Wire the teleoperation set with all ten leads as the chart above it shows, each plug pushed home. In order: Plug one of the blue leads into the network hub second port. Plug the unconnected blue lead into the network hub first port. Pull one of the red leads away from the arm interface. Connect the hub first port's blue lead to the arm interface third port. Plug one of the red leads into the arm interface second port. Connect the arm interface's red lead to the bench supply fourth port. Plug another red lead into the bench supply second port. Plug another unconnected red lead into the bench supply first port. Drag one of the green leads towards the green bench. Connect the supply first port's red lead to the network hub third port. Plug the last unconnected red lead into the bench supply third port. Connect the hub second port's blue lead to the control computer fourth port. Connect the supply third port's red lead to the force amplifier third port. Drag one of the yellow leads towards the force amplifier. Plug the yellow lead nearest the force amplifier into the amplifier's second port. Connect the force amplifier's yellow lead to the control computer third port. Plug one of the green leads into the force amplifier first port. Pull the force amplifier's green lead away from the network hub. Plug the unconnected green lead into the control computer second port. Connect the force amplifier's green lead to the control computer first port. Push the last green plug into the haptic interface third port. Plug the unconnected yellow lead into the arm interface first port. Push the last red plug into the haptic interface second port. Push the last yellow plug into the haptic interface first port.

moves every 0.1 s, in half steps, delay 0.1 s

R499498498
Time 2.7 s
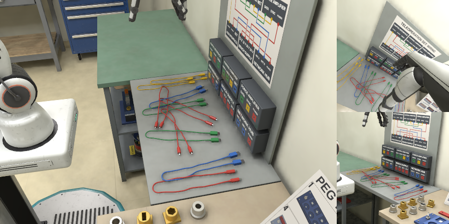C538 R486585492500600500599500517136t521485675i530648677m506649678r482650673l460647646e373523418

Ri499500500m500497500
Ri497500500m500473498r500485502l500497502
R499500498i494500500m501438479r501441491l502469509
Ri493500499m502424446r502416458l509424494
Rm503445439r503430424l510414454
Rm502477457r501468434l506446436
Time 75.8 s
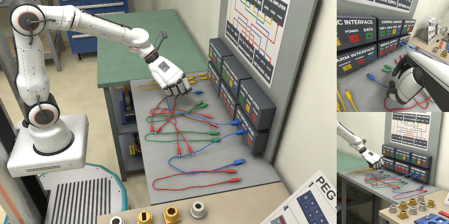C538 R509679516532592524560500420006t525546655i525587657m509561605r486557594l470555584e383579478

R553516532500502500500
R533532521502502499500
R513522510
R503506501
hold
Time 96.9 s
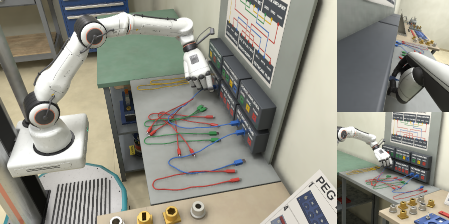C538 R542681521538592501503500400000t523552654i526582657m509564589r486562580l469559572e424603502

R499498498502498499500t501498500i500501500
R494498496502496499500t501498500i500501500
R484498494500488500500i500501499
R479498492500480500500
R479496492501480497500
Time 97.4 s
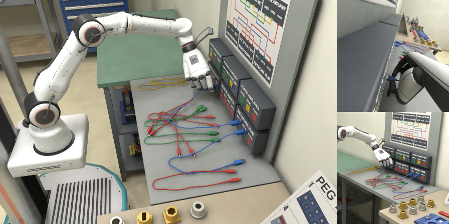C538 R541681520538592503507500400004t523548654i525584657m509564589r486562580l469559572e422600500

R480498493501482497500i500501500m500499502r500499501l500499501
R487500495m500498507r500500504l500499502
R494498496m500499508r500497508l501497507
Rt501500500m500500509r500498505l501498505
Rt501499501m500500508r500496506l502497505
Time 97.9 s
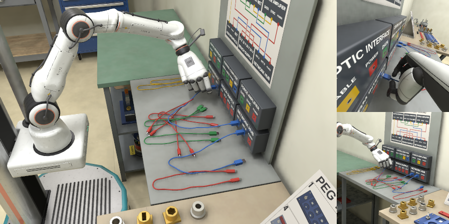C538 R537681519539592508520500402004t523548654i525586656m509562595r486560584l469558575e415594496

Rt501503501i500498500m500499508r500498507l501499507
Rt500505500i500495500
Rt500505500
Rt500504500i500495500
Ri500495500
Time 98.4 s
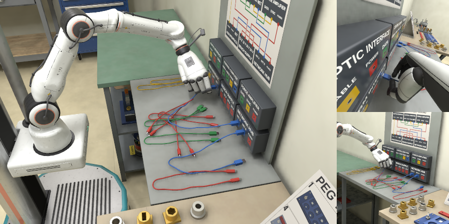C538 R537681519539592508519500402000t524552654i526582657m509561605r486557593l470555585e415594496

Rt500503500i500495500
Rt500503500i501495500
Rt500504500i501495500
Rt501503498i501496498l500500499
Rt501504498i501495497m500500498r500501498l500500498
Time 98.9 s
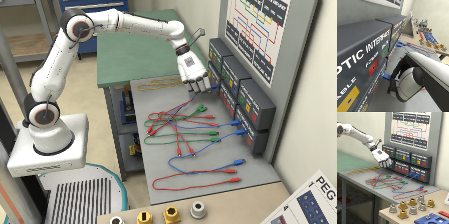C538 R537681519539592508519500402000t524555655i526577658m509561605r486557594l470555585e415594496

Rt501505497i501495497m500500497r500501497l500501497
hold
Rm500500498r500500498
Rl501500499
hold
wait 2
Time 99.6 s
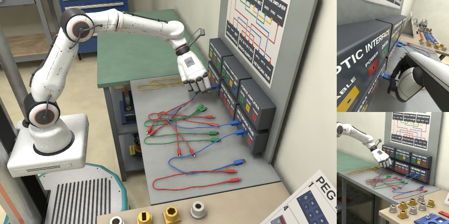C538 R537681519539592508519500402000t525555655i527576657m509562601r486557590l470556581e415594496

hold
R504496500
R509496501
R512496502
R516496502
R519496503
R514498503
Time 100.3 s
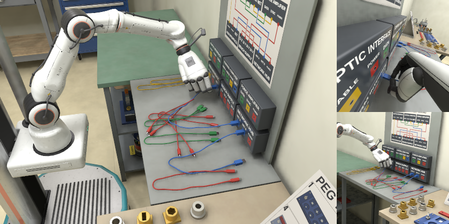C538 R538681520539592508519501402000t524555655i527576657m509561601r486557590l470556581e417595497

hold
hold
hold
R514494503
hold
R514494503
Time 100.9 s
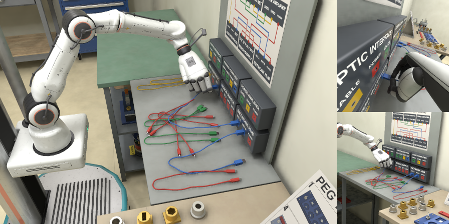C538 R539681520539592508519501402000t524556654i526577657m509562601r486557590l470556581e417595497

hold
R514494503
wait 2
R514498503
R514500503
R514500503
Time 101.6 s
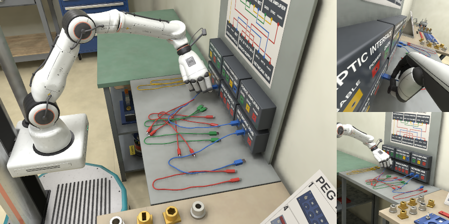C538 R539681520539592508519501402000t524556654i526577657m509562601r486557590l470556581e417595497

R514500503
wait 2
R514500503t501503499i501496499
Rt501498500i500502500m499500501r500500501l500500501
Rt500492500i499508500m499500503r500500503l500500502
Rt500490501i498510500l500500503
Rt500490501i498511501m500500503r500500503
R513496499500498500500t500496501i498510503l500499501
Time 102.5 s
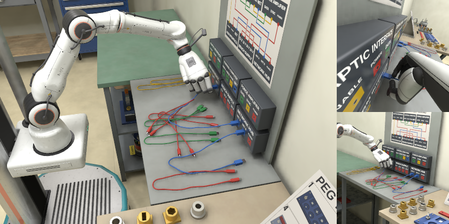C538 R539681520539592508519501402002t524548654i526581654m509562604r486557593l470556584e417595497

R512496497i498509504
Ri498508504
R500502496i500500501
R495498498i500497499
R493496499
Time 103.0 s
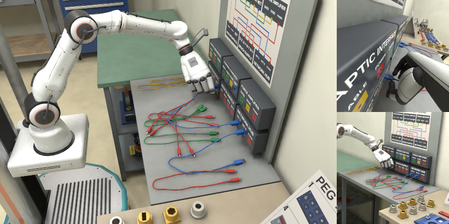C538 R541681520539592508520501402009t524545655i524591658m509561605r486557594l469555584e418596497

Ri500497499
R492496497
R488494497
R485486496
R482478495i500499500
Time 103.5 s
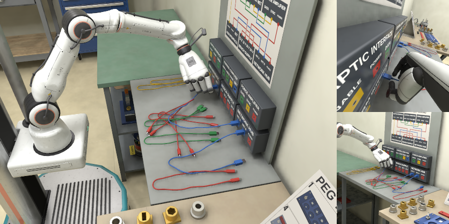C538 R538680520539592508520501402008t524545655i525588657m509561605r486557594l469555584e417595497

R480476493
R475476493
R478482494
hold
hold
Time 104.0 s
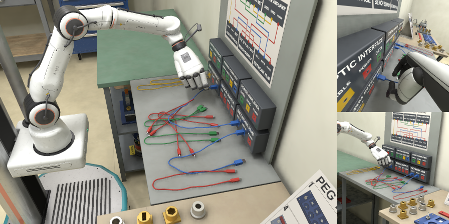C538 R533675519539592508520501402007t524546655i525588657m509561605r486557594l469555584e411591494

hold
hold
R474486485t500501499i500498499l501500500
R454476470500502500500t501504498i501495498m500500498r500500498l501501498
R465480459501514497500t500501499i500498499m500501500r499500500l501500500
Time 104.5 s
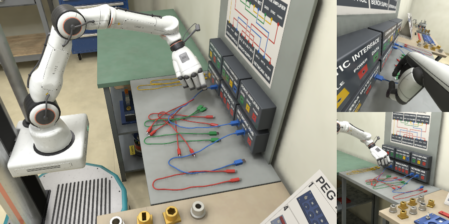C538 R531675518539592508520501402007t524546655i525588657m509561605r486557594l470555584e409590493

R487494449498526496500t501504499i501496499m500501498r500500498l500500498
R500502439498534496500t500499501i500501501m500501502r500500501l500500501
R501502432500534496500l500500501
R500502428500534496500m500500502
R500500428498534496500
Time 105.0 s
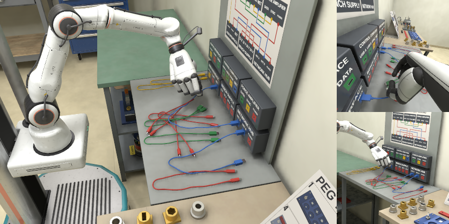C538 R528672501544590498494501400005t525548654i526586657m509562605r486557594l470556584e408588490

R500502435498536496500
R501510441498534496500
R500536459498520496500
R500560474
R497544488
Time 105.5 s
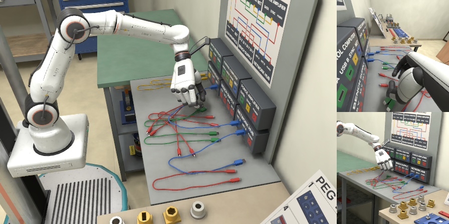C538 R528678485545588486469501405005t525547655i525586657m509562606r486557594l470555584e415591489

hold
hold
hold
R519512498
R536524498499502503500
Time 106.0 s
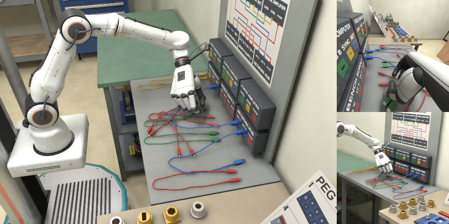C538 R529682485545588486469501405005t525547655i525586657m509562606r486557594l470555584e416592489

R535532496
R523528497
R510528498501500497500
R502526499
R497524499
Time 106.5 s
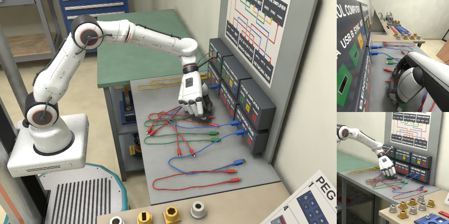C538 R536691484544589485467500406005t525547655i525586657m509562606r486557594l470555584e424599492

R497518499
R497510499
hold
hold
R499502498t499505500i500495500
